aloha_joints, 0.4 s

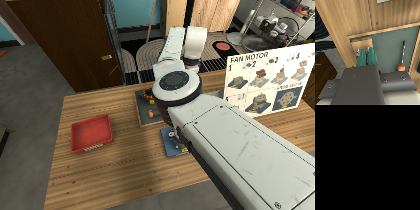R joints -23 71 81 47 -70 -83 64, 956 -54 75, 0 0 -100, -100 -4 0, 8. Torso joints 487. Base. Head -12 56. Camera 512 181 576, 55 -11 -83, -20 -98 0
[-0.399, 1.238, 1.421, 0.813, -1.226, -1.447, 1.125, 0.08, 0.487, 0.000, 0.000, 0.000, -0.204, 0.973]

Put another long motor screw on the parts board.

[-0.389, 1.224, 1.419, 0.788, -1.217, -1.430, 1.130, 0.00, 0.487, 0.000, 0.000, 0.000, -0.203, 0.973]
